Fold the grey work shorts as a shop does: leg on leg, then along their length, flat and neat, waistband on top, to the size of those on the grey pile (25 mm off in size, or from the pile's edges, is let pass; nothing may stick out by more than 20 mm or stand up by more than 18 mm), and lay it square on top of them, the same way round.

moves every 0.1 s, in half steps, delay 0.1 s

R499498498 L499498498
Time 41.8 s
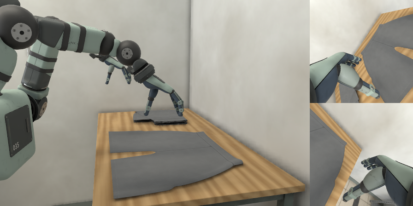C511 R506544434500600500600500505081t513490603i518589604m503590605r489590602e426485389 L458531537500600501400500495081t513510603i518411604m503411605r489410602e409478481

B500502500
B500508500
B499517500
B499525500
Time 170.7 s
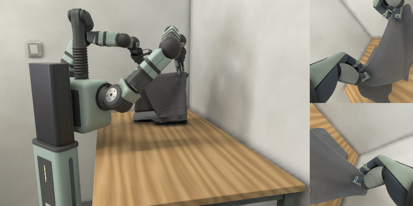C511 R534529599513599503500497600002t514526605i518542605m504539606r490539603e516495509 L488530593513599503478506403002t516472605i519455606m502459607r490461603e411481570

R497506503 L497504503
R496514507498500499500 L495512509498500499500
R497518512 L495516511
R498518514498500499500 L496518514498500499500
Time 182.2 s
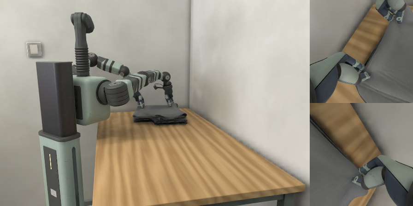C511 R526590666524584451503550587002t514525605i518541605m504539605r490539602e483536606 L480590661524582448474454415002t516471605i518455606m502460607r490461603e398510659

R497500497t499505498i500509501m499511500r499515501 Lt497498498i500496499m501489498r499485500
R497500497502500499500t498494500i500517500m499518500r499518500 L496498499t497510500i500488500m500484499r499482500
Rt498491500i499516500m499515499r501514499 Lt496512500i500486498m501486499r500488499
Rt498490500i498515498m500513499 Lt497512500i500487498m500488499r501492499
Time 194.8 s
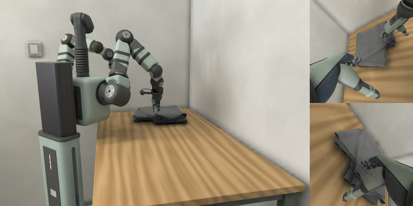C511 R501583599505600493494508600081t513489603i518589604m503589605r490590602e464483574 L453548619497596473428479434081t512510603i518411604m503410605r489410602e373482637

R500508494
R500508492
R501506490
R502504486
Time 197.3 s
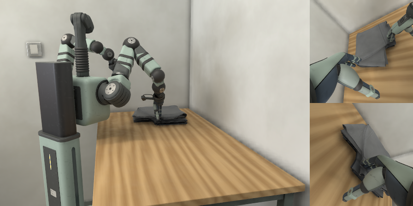C511 R503589592505600493494508600081t513489603i518589604m503590605r490590602e470491585 L453548619497596473428479434081t512510603i518411604m503410605r489410602e373482637

hold
R498494499
R499488498e491486487
R499482498e489480478
R499480498e487480478
R499478498e485482479
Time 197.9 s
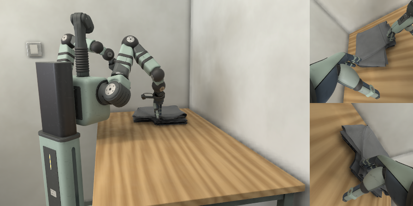C511 R503587592505600493494508600081t513489603i518589604m503590605r490590602e469488582 L453548619497596473428479434081t512510603i518411604m503410605r489410602e373482637

R499474498e483480477
R499472498e481478472
R501470496e480482474
R504466493499502504500e483486479
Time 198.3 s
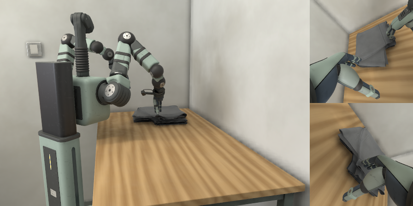C511 R503582591505600493494508600081t513489603i518589604m503590605r490590602e465484576 L453548619497596473428479434081t512510603i518411604m503410605r489410602e373482637

R507462489498502506500e489486480
R515458483498502506500
R523456477498504506500
R528458474498504506500e511492480
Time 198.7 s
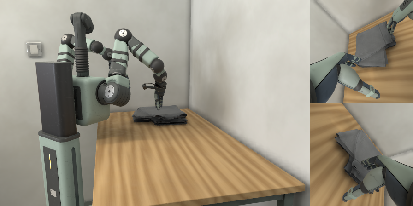C511 R505573589502600491495509600081t513489603i518589604m503590605r490590602e462481571 L453548619497596473428479434081t512510603i518411604m503410605r489410602e373482637

R531458471498502506500e517492482
R530460473498502506500
R528464474498504506500
R525468476498504506500
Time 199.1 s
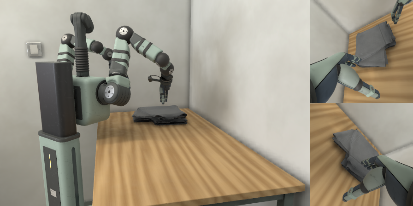C511 R512564584497600490497509600081t513489603i518589604m503590605r490590602e465478565 L453548619497596473428479434081t512510603i518411604m503410605r489410602e373482637

R527470478498504506500
R526472480498502506500
R524476480498502506500
R522478481498502506500
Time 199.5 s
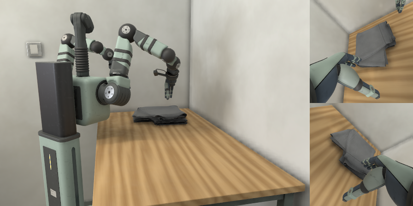C511 R518558579492599489499511599081t513489603i518589604m503590605r490590602e470477559 L453548619497596473428479434081t512510603i518411604m503410605r489410602e373482637

R519480484499502504500
R516484486499502504500
R514488487
R508492492499502502500
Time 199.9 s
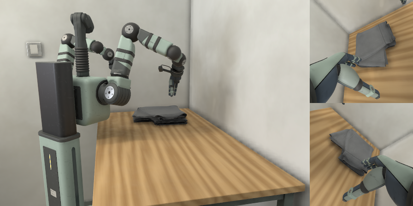C511 R522554575488599489500512599081t513489603i518589604m503590605r490590602e474476554 L453548619497596473428479434081t512510603i518411604m503410605r489410602e373482637

hold
hold
hold
hold
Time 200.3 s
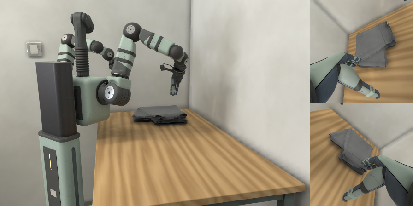C511 R524553574487599488501512599081t513489603i518589604m503590605r490590602e475476553 L453548619497596473428479434081t512510603i518411604m503410605r489410602e373482637

hold
hold
hold
hold
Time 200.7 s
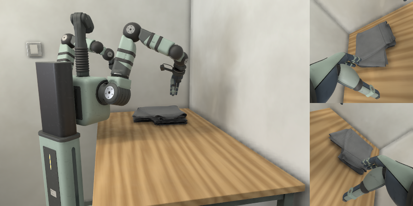C511 R524553574487599488501512599081t513489603i518589604m503590605r490590602e475476553 L453548619497596473428479434081t512510603i518411604m503410605r489410602e373482637

hold
hold
hold
hold
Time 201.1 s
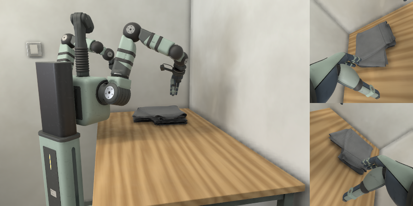C511 R524553574487599488501512599081t513489603i518589604m503590605r490590602e475476553 L453548619497596473428479434081t512510603i518411604m503410605r489410602e373482637

done
